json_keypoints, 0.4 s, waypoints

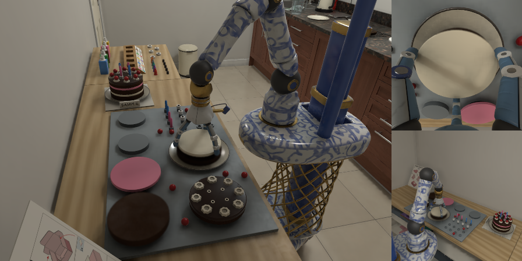R 431 147 64, 0 0 -100, 49 87 0, 142, tips 0 -84 145, 73 41 146, -72 41 146. Base. Camera 624 943 645, -18 -82 -55, -98 21 2
{"arm": {"points": [431.4, 146.7, 184.3, 391.5, 76.2, 64.2, 470.9, 217.5, 64.3], "thumb": [0.0, -83.8, 145.3], "index": [72.5, 40.6, 145.8], "middle": [-71.7, 40.5, 145.8]}, "base": [0.0, 0.0, 0.000]}

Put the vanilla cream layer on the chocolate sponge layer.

{"arm": {"points": [431.7, 148.1, 171.1, 393.9, 79.5, 51.4, 470.3, 215.2, 50.9], "thumb": [0.0, -78.8, 147.3], "index": [66.5, 37.6, 148.7], "middle": [-67.7, 36.5, 148.8]}, "base": [-0.1, -0.1, 0.000]}
